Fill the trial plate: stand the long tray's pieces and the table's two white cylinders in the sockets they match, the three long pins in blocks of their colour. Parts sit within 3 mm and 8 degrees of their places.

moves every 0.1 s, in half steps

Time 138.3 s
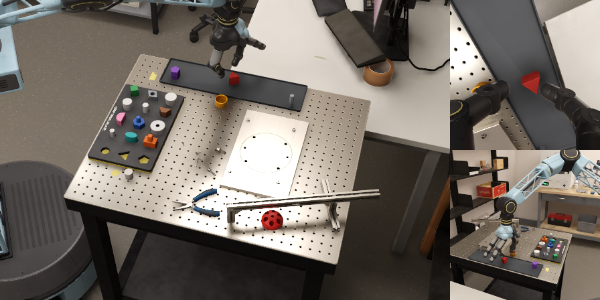C550 R505855636502600503568497574039t500468676i530625657m500530678r470624657e424732570

R515512503e508506509
hold
hold
hold
R500512500502500500500
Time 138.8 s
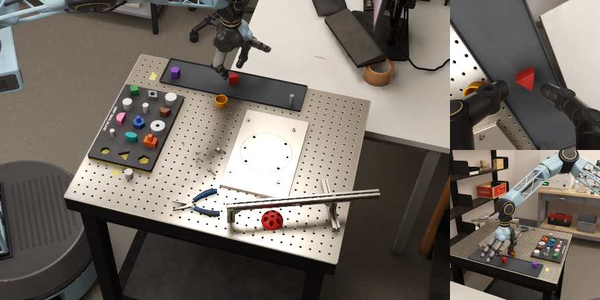C550 R507857636503600502570496572039t500468676i530625657m500530678r470624657e425733571

R500524500
R500532498
R500528500t500502500m500498500
R498522500t500506500m500495500
R500516500m500495500
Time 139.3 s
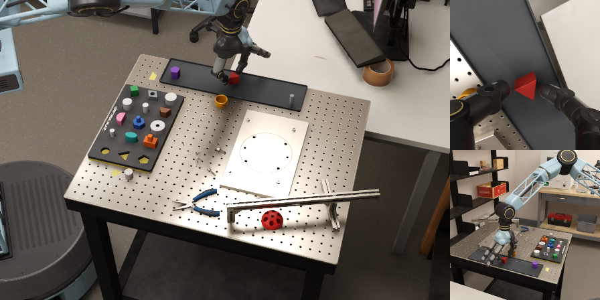C550 R507863636503600503570496571036t500469676i530625657m500528678r470624657e427736571

R500510500t500506500m500495500
Rt500506500m500495500
Rt500506500m500495500
Rt500501500m500499500
Rt500503499i500497503m500494498r500498501
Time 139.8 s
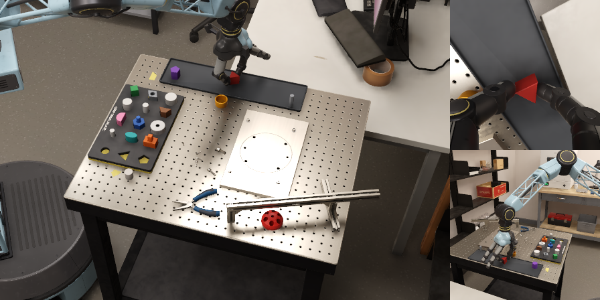C550 R507864636503600503570495571026t500475677i530625657m500524679r470624657e427737571

Rt500504498i500493506m500493497r500495505
Rt500506498i500493506m500492497r500493506
R500494500i500493505m500493498r500492506
R500486500i500493505r500492506
R500476500i500493505r500493505
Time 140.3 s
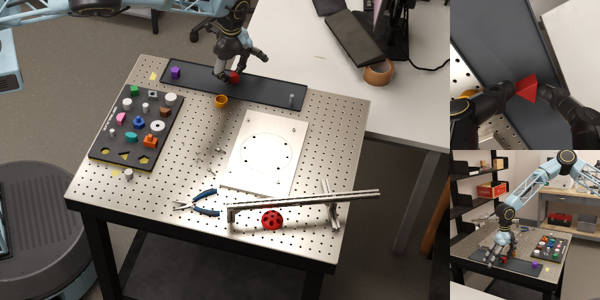C550 R507863636503600503570495571024t500476676i530615665m500523678r470615665e427736571

R500466500i500492505r500492505
R495452495500506500500e482474493
R485436487500514500500i500495503r500495503e469460488
R467436470500522500500e455446481
R446456448500526500500e443440471
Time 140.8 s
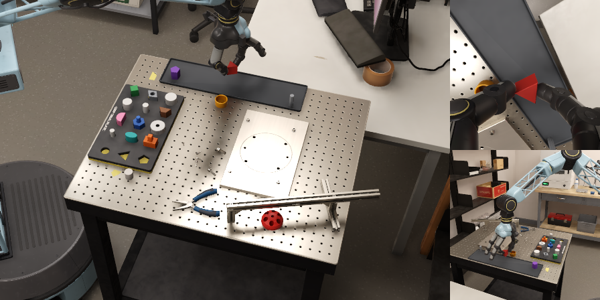C550 R504851633504600503576495565024t500476676i530606670m500523678r470606670e420727569

R431478433500528502500
R425492424500528502500
R423496424500528502500e434448467
R423500424500530500500e432452469
R423500424500530500500e433454473
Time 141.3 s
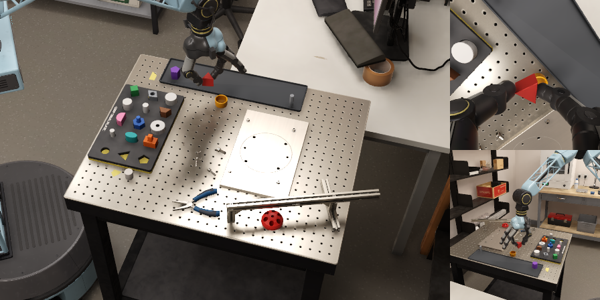C550 R486848615505600502589495545024t500476676i530606671m500523678r470605671e403713561

R423500424500528502500
R423498426500528502500
R423500424500528502500
R423500424500530500500e432460486
R423500424500530500500e432464486
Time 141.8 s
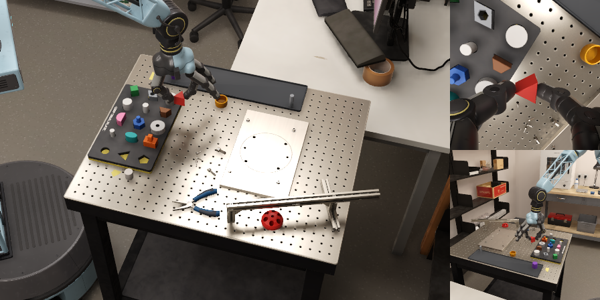C550 R466848596506600501598494520024t500476676i530606671m500523678r470605671e386701557

R423498424500528502500e433466492
R423498424500528502500e434468497
R423500426500528502500e436470499
R423500424498528500500e438472499
R423500424498528500500e439474501
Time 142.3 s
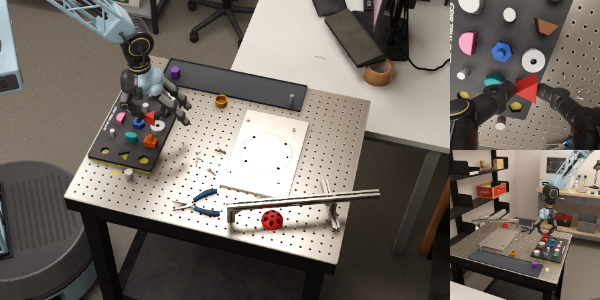C550 R447848577506600500600494495024t500476676i530606671m500523678r470605671e368693556

R423500426500530500500
R428506431500528502500
R441514441500524502500
R459530460500516502500
R481546479498508500500
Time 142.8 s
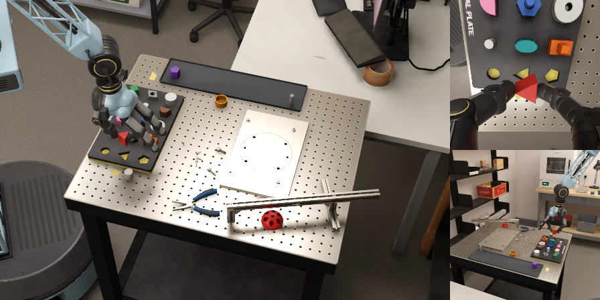C550 R432850562506600499597494475024t500476676i530606671m500523678r470605671e358689556

R495550495498502500500
R500540502e534520487
R498524502e520514490
hold
R502502502
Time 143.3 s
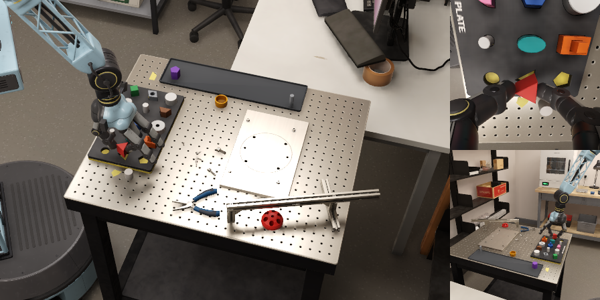C550 R430859561505600498596495473024t500476676i530606671m500523678r470605671e365693553

hold
R500500500
hold
R500506500
R500510498502500500500
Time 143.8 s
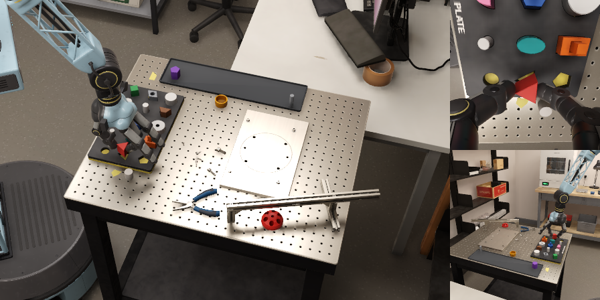C550 R430860561505600498596494473024t500476676i530606671m500523678r470605671e365693553

R502514498
R500514498
R500514500
R500514500
hold
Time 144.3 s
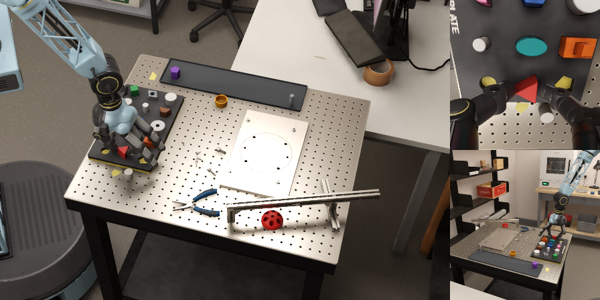C550 R430863560505600499596495473024t500476676i530606671m500523678r470605671e368695552

hold
hold
hold
Rt500502499m500496499
Rt500501500m500499500
Rt500499500m500501500
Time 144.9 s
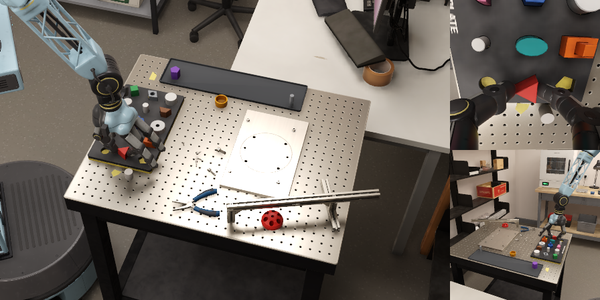C550 R430864560505600499596495473025t500476676i530606671m500524679r470605671e368695552

Rt500499500
Rt500498500m500501500
Rt500498500
Rt500494500i500501499m500505500r500501499
Rt500492500i500510494r500510494
Rt500492500i500514491m500503500r500514491
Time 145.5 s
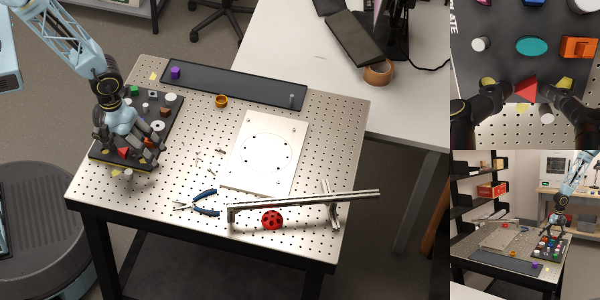C550 R430864560505600499596495473034t500471676i530609669m500529679r470608669e368695552

Rt500493500i500513490r500514490
R500496500i500508493r500508493
R500488500i500505496r500505495
R498474500t500501500i500508493r500504496
R498460500t500503500i500505496
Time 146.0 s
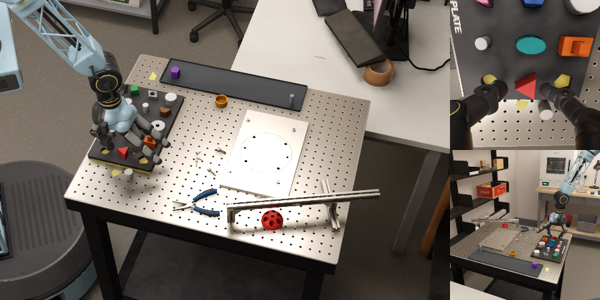C550 R430860560505600499596494473041t500465676i530624658m500530679r470620662e366694552

R504456489500504500500i500502498m500498499
R512464469500510500500t500501500m500497499
R520478447500514502500t500503499i500498502m500492498r500502498e481506477
R526492431500518502500t500503500i500501499m500499500r500504496e493518465
R523504434500518502500i500499501m500498500r500504497
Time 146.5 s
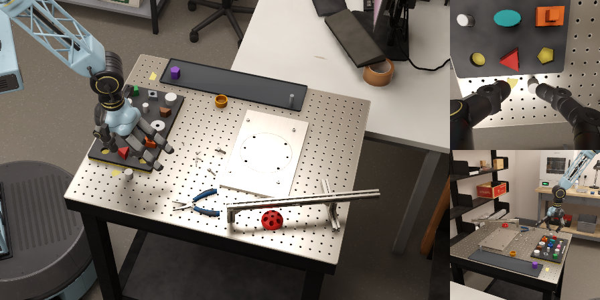C550 R434854549504600498593495463033t500469675i530624658m500525677r470619662e360693550

R518514449500516502500i500501499m500503501r500503497
R512514471r500505496
hold
hold
R498498500
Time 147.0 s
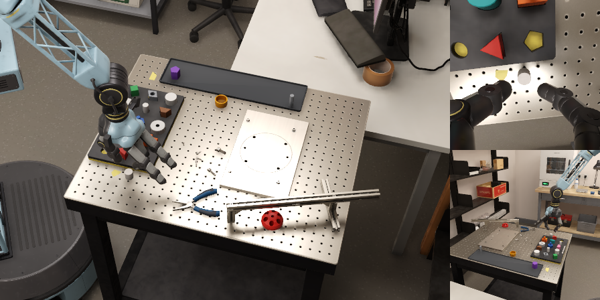C550 R436856544504600499591496458034t500470676i530623658m500527678r470624657e362696546

hold
R500502498500502500500
R500512500
R502524498
R502536498
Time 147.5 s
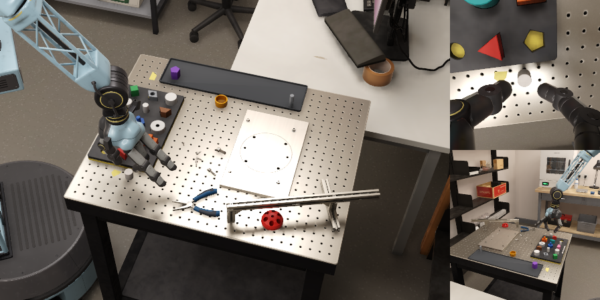C550 R436859543504600498590496457034t500470676i530623658m500527678r470625657e363697545

R500542500t500501500m500498500
R498538502t500505500m500495500
R500526500e517514492
R500512500t500504500m500495500e507508494
Rt500504500m500495500e502502498
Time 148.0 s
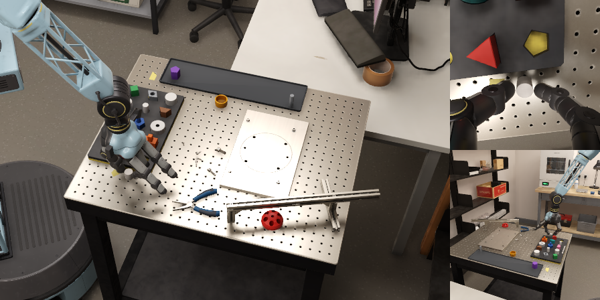C550 R436866544504600499590496457024t500475676i530623658m500522678r470625657e369701543

R500500500t500504500m500495500
Rt500504500m500495500
Rt500501500m500498499
Rt500503498i500499500m500493497r500497502
Rt500506498i500495504m500489496r500493506
R500492500t500507498i500492507m500489496r500493506
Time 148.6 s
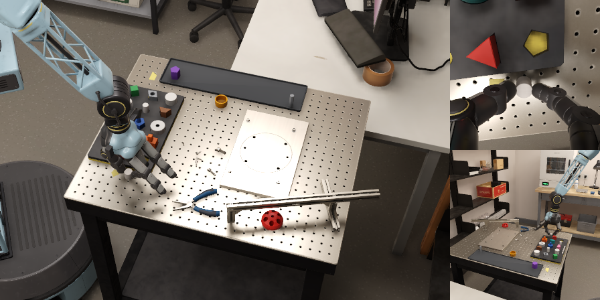C550 R436866544504600498590496457018t500477675i530619662m500518678r470621660e369701543

R500478500t500507498i500493505m500489496r500492506
R500458500t500508498i500495504r500492506
R498440500i500495503r500492506
R492436510500504498500i500494504r500492505e455464528
R479448525500514500500i500495503r500492505e463462536
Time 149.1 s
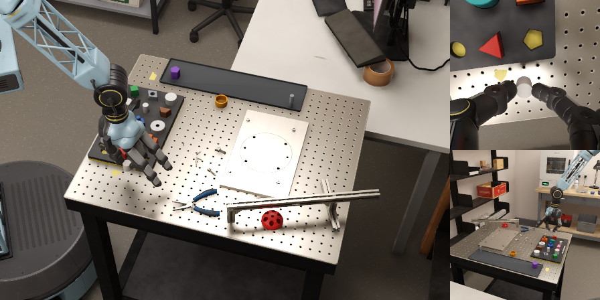C550 R436855544504600498590495456018t500477676i530609670m500518678r470609669e361695547

R464470542500522500500i500494503r500492505e475462548
R452486555500526502500r500492504e485464556
R443496561500526502500i500495503e490466557
R441500561500528502500i500494503e493468557
R449508558500526502500r500496502e502476547
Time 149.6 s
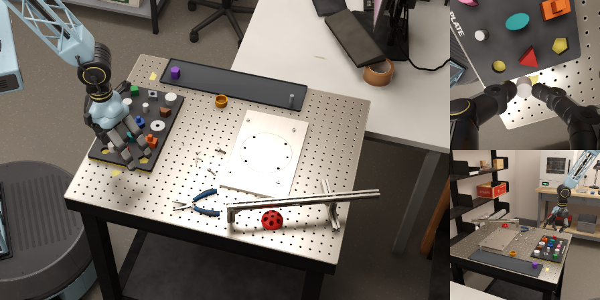C550 R424851557503600497578495438018t500477676i530601674m500518678r470599675e357686561

R459520547500524502500
R472530530500516502500i500497501r500496501
R486536513
R497532505
R502524500
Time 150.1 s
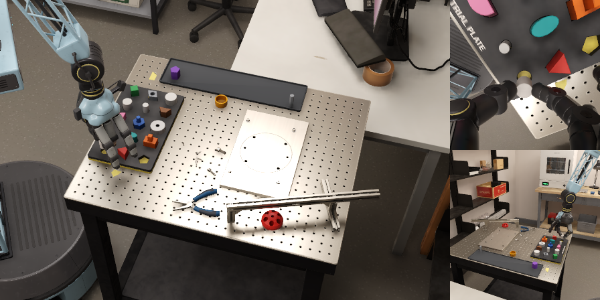C550 R418858564502600497570496429018t500477676i530595676m500518678r470594676e364686565

R502514500
hold
hold
hold
R500506498502500500500
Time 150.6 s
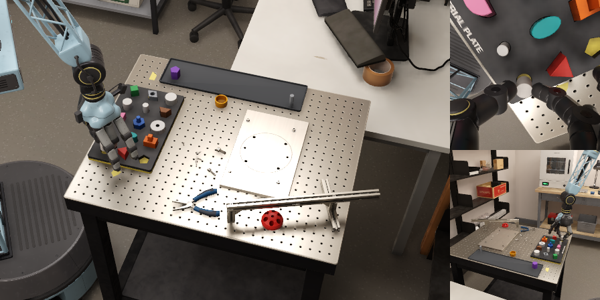C550 R418860564502600497571496429018t500477676i530595676m500518678r470594676e366687565

R500512498
R500514498
R500512500
R500512500
R500510500
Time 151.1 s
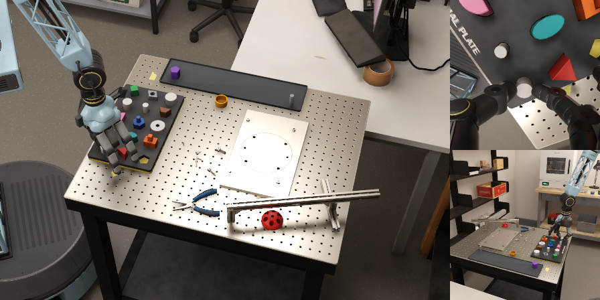C550 R418864564502600498571497429018t500477676i530595676m500518678r470594676e368689563

R500506500
hold
hold
Rt500505498i500499500m500492497
Rt500502499i500499500m500497499
Rt500499500i500501500m500501500
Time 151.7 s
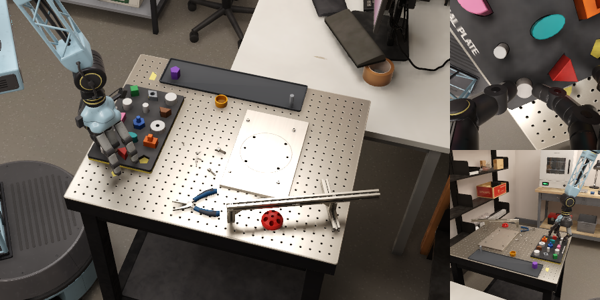C550 R418864564502600498571497429018t500478676i530594676m500519678r470594676e369689563

Ri500501500
Rt500499500
Rt500498500m500500499
Rt500496500i500503498m500503500r500504498
Rt500493500i500512494m500507500r500512494
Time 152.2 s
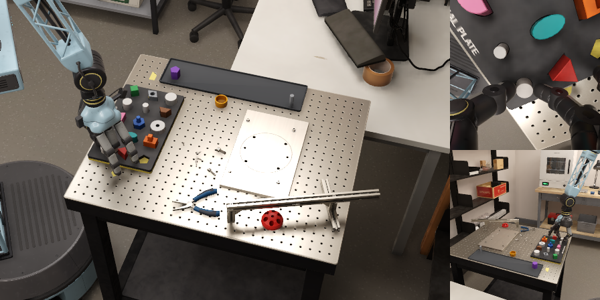C550 R418864564502600498571497429022t500476676i530596676m500521678r470595676e369689563

Rt500493500i500519489m500506500r500516492
Rt500493500i500519488m500503500r500520488
Ri500515489
R500492500i500511492r500512492
R500480500t500498501i500507494r500508494
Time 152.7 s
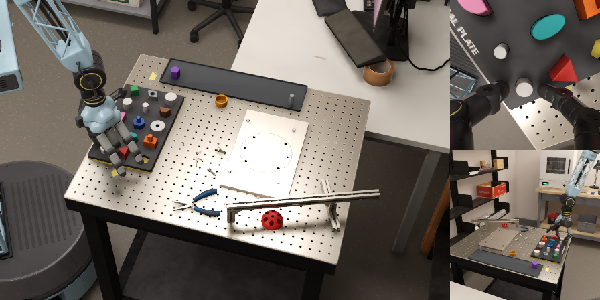C550 R418864564502600498571497429036t500468675i530620661m500526678r470619662e369689563

R500464500t500502500r500506495
R502454502t500501500i500502498m500499500
R524446507500498500500t500505500m500496500e459482509
R549448518500494500500t500505500
R579466528500490500500
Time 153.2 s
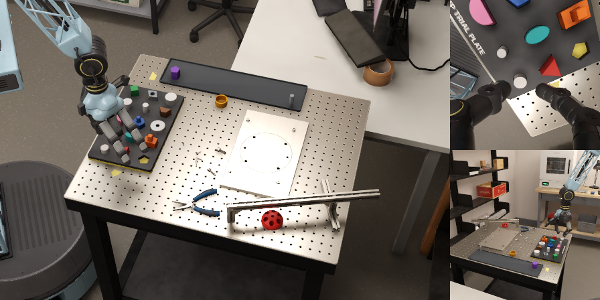C550 R422852565502600497572496430030t500471676i530624657m500524678r470624657e360685566

R600486538502490500500t500505500
R611498542502490500500t500502499i500499501m500496499r500499501e564532483
R613500540500490500500t500501500i500501500m500499500r500501500e568536484
R611500540500488500500e569538490
R611500540500488498500t500503500i500498502m500496499r500498502e570538493
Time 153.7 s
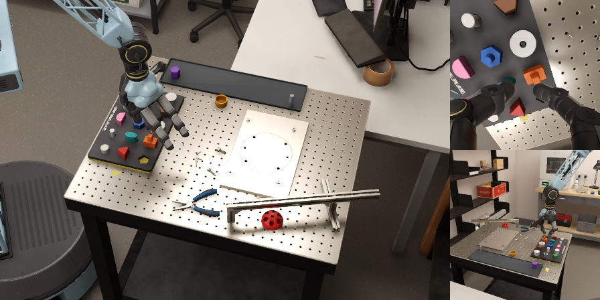C550 R449850575502600498578497437024t500474675i530625657m500521678r470625656e375692563

R611500540500490498500t500501500i500499500m500501500r500499500e569538496
R609500541500490498500m500499500e569542500
R611502542500490498500i500503497m500503501r500502498e570544504
R611500542500488498500r500503497e569546506
R611500540500490498500i500505496r500503497e569548508
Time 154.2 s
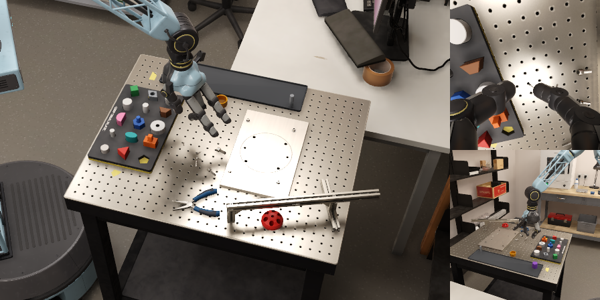C550 R477850585502600498583497445023t500475675i530621660m500522678r470621660e393703563

R611500540499490496500i500505496r500505496e570550510
R611500542499490496500i500503497r500503497e568552512
R611500542499488496500i500500499e569556516
R611500542500488498500i500501499r500505496e568560523
R611500540500490498500i500504497r500505496e567560527
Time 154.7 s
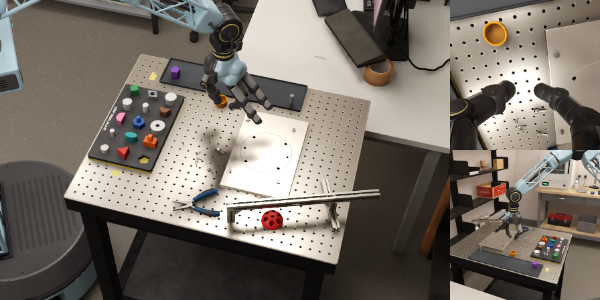C550 R505850596503600498588496453024t500475675i530621660m500522678r470620661e411717566

R609500541500490498500e568564531
R611500542499490496500i500502498e566568533
R611500542499490496500e565572539
R611500542499490496500e565576546
R611500540499488496500e564580554
